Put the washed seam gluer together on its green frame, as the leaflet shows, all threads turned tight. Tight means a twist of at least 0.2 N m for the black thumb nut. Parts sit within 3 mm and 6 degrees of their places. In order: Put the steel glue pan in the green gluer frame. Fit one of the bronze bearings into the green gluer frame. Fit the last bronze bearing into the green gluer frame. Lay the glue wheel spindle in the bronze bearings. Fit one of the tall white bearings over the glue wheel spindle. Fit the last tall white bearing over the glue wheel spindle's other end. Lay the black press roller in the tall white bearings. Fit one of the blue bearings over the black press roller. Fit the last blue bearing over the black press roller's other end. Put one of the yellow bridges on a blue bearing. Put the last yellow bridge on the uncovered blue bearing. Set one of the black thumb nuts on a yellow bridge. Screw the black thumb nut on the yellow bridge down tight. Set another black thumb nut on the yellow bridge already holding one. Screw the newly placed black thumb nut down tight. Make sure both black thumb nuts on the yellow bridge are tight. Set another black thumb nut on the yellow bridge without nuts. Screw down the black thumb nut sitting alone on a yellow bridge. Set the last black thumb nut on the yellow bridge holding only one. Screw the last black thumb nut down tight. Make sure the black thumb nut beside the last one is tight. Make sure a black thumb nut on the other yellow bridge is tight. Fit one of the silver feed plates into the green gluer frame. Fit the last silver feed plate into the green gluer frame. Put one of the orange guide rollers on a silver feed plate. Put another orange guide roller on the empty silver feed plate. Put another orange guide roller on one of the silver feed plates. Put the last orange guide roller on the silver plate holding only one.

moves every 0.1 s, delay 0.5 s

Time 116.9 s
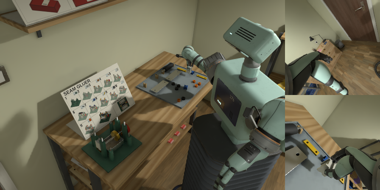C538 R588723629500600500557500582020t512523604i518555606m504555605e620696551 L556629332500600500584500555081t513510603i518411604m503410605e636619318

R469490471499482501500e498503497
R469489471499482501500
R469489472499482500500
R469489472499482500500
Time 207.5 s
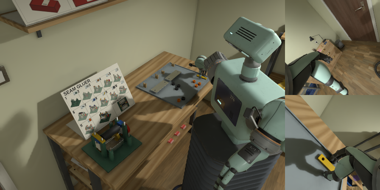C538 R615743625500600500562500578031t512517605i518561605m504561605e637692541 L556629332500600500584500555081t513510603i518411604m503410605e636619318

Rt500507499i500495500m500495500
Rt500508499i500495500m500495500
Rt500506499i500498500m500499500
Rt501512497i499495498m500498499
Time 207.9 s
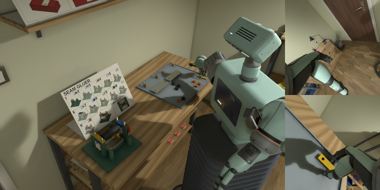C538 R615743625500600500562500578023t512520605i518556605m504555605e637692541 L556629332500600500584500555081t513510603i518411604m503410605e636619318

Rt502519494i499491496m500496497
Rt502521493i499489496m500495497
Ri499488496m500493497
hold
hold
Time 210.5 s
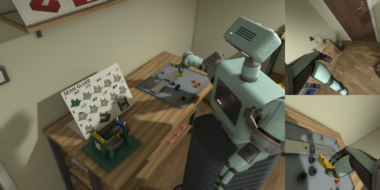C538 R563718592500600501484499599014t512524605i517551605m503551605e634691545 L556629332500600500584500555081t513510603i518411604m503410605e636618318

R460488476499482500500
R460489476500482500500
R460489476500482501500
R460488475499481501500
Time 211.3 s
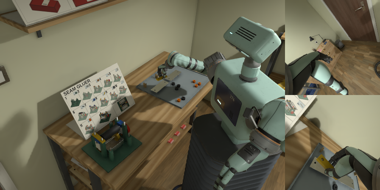C538 R528709570501600501434500575014t512524605i517551605m503551605e611690561 L556629332500600500584500555081t513510603i518411604m503410605e636618318

R467490470499482501500t500519494
R469491469499481501500e467499499
R471492468499481501500e468500497
R474493466499482501500e468499495
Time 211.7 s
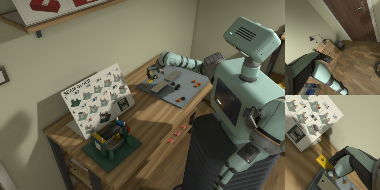C538 R510704559500600501416500554014t512524605i517551605m503551605e594687566 L556629332500600500584500555081t513510603i518411604m503410605e636618318

R476493464500482500500e468499494
R478494463500482500500
R479495461499482501500
R482495459499481501500
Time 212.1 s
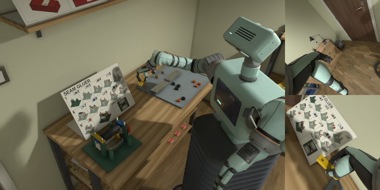C538 R496701546500600501404500528014t511524605i517551605m503551605e579685566 L555629332500600500584500555081t513510603i518411604m503410605e636619318

R484496458499481500500e471504484
R487497457499482500500e472506481
R489497455499482500500t503519494
R490497453499482501500
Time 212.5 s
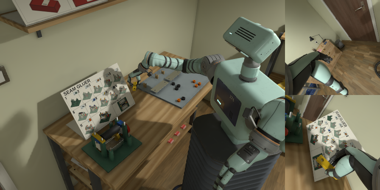C538 R485699529501600501400501500014t511524605i517551605m503552605e565684563 L555629332500600500584500555081t513510603i518411604m503410605e636619318

R492498452499482501500
R492499453499481500500e474506474
R492499454499481500500e475507470
R493500456499483500500
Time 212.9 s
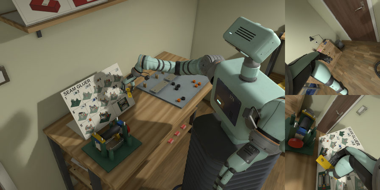C538 R478698511501600501404501472014t511524605i517551605m503552605e552685556 L555629332500600500584500555081t513510603i518411604m503410605e636618318

R493501459499485500500
R494505466499487501500
R496508474499489501500
R498510484499493500500
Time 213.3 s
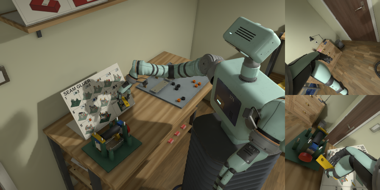C538 R474698490500600501416501446015t511524605i517551605m503551605e540687544 L555629332500600500584500555081t513510603i518411604m503410605e636619318

R500510493
R501505499
R501501501500500501500
hold
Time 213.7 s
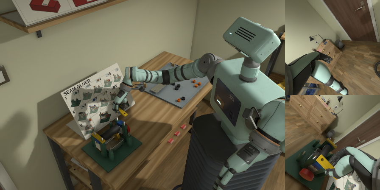C538 R470700473500600501430500429015t511524605i517551605m503551605e533688534 L555629332500600500584500555081t513510603i518411604m503410605e636619318

R501498501
hold
hold
hold
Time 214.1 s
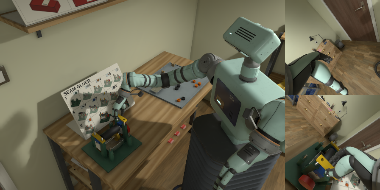C538 R470704469500600500433500426015t511524605i517551605m503551605e534690532 L555629332500600500584500555081t513510603i518411604m503410605e636619318

R502498502
hold
hold
hold
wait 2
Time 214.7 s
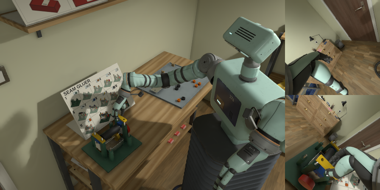C538 R470704469500600500433500426015t511524605i517551605m503551605e534690532 L555629332500600500584500555081t513510603i518411604m503410605e636619318

hold
R501499501500500499500
R501501500
R501502500499499499500
R501502500499499498500
R500502501
R501503501
R501503501
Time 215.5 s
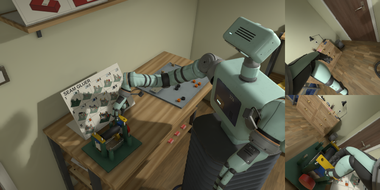C538 R470704470501600500433501426015t511524605i517551605m503551605e534690532 L555629332500600500584500555081t513510603i518411604m503410605e636619318

R501503501
R501502501
hold
hold
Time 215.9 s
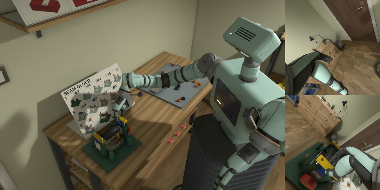C538 R470706469503600499434501425015t511524605i517551605m503551605e534690532 L555629332500600500584500555081t513510603i518411604m503410605e636619318

hold
R501502500e501504496
R501505500e503506496
R501506501
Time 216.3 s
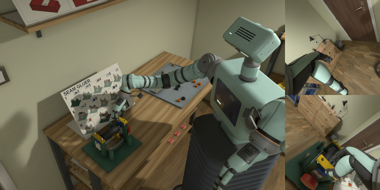C538 R470707469503600499434501425015t512524605i517551605m503551605e535691532 L555629332500600500584500555081t513510603i518411604m503410605e636619318

R501506501
R501505501
R501503501t503515496i500491497m501494498
Rt501505499i500497499m500498499
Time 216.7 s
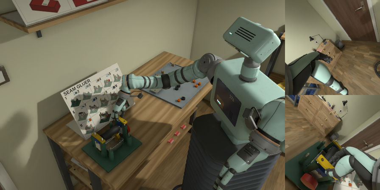C538 R470708469503600499434501425015t512524605i517551605m503551605e535692531 L555629332500600500584500555081t513510603i518411604m503410605e636619318

Rt500499500i500501500m500501500
Rt499499500i500501500m500502500
Rt500499500i500502500m500502500
Rt500498500i500502500m500503500
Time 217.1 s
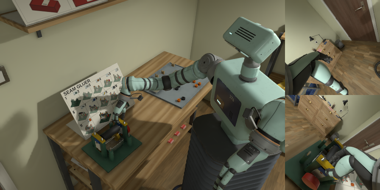C538 R470711469503600499434501425015t512524605i517551605m503551605e536693531 L555629332500600500584500555081t513510603i518411604m503410605e636619318

Rt500495499i500506500m500507500
Rt500494499i500508500m500508500
Rt501496500
Rt501499500
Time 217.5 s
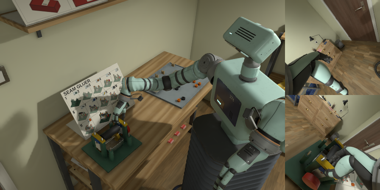C538 R470712469502600499434501425019t512522605i518553605m503553605e536693531 L555629332500600500584500555081t513510603i518411604m503410605e636619318

hold
hold
hold
R501492500
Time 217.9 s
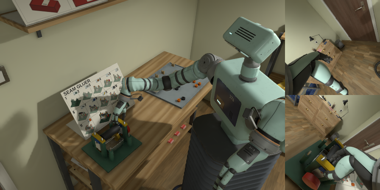C538 R470712469503600499434501425032t512516604i518560605m503561605e536693531 L555629332500600500584500555081t513510603i518411604m503410605e636619318

R501484500
R501478501
R501476501
R501479501
R501485501501500501500
R501492500
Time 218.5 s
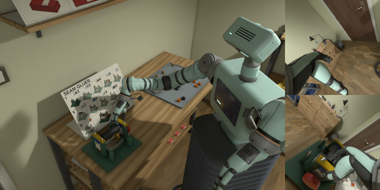C538 R470710469502600499434501425032t512517604i518562605m503562605e535692531 L555629332500600500584500555081t513510603i518411604m503410605e636619318

hold
hold
hold
Rt500497501i500504501m500501501
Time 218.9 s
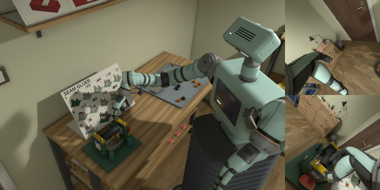C538 R470701469502600500434501425032t512517604i518562605m503562605e532687533 L555629332500600500584500555081t513510603i518411604m503410605e636619318

Rt500489501i501513501m501508501
Rt500480500i502520500m501518501
R501498501t500477499i502520499m502523500
Rt500483498m502519499
Ri501508498
hold
